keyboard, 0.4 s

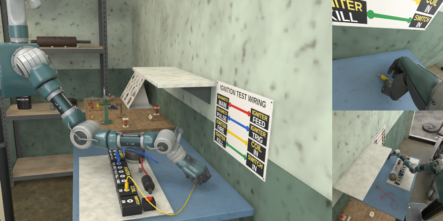R 135 567 1111, 16 92 35, 90 0 -43, 8, tips 18 30 107, 18 63 108, 6 43 74, -10 40 66, -21 39 59. Base. Camera 584, 0 25 97, 100 -2 0

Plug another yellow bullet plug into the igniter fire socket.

> a1 f16
